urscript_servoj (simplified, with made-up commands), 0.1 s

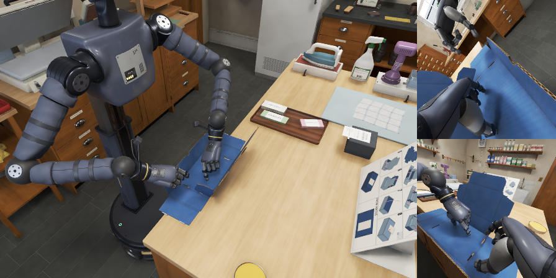R joints -8 52 -21 123 55 -33 20, 407 -157 987, 3 52 -85, 93 30 22, 41, tips 15 8 124, 15 85 125, 6 44 75, -10 40 66, -21 39 59. L joints 49 31 -83 96 58 -41 -26, 462 5 896, 21 2 -98, -7 100 0, 54, tips 10 -2 125, 14 -96 125, 6 -44 73, -10 -41 65, -21 -39 58. Torso joints 847. Base. Camera 870 -669 1799, -39 62 -68, 85 52 -1
right: servoj([-0.1384, 0.9159, -0.3641, 2.1501, 0.9663, -0.5833, 0.3536])
right: rq_move(145)
right: set_thumb([0.015, 0.008, 0.124])
right: set_index([0.015, 0.085, 0.125])
right: set_middle([0.006, 0.044, 0.075])
right: set_ring([-0.010, 0.040, 0.066])
right: set_little([-0.021, 0.039, 0.059])
left: servoj([0.8550, 0.5387, -1.4449, 1.6707, 1.0075, -0.7165, -0.4536])
left: rq_move(113)
left: set_thumb([0.010, -0.002, 0.125])
left: set_index([0.014, -0.096, 0.125])
left: set_middle([0.006, -0.044, 0.073])
left: set_ring([-0.010, -0.041, 0.065])
left: set_little([-0.021, -0.039, 0.058])
set_torso([0.847])
set_base([0.000, 0.000, 0.0000])

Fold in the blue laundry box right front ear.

right: servoj([-0.0372, 1.0843, -0.4832, 2.0812, 1.4462, -0.5092, -0.1459])
right: set_middle([0.006, 0.043, 0.074])
right: set_little([-0.022, 0.039, 0.059])
left: servoj([0.8436, 0.5361, -1.4555, 1.6323, 1.0339, -0.6949, -0.4875])
left: rq_move(97)
left: set_thumb([0.015, 0.004, 0.124])
left: set_index([0.015, -0.098, 0.125])
left: set_middle([0.006, -0.044, 0.072])
left: set_little([-0.021, -0.040, 0.058])
set_torso([0.846])
set_base([0.000, 0.000, -0.0001])
